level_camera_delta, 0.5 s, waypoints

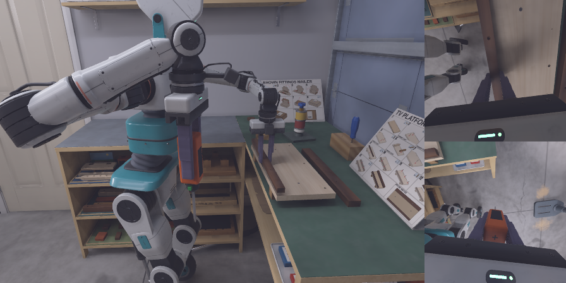R -49 259 511, 0 100 0, -24 0 -97, 42. L 207 463 980, 0 100 0, 100 0 4, 25. Base. Camera 542, -1 36 93, 100 2 0

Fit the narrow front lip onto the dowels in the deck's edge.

R500499501501500502490 L500510501500499500475 B501500500
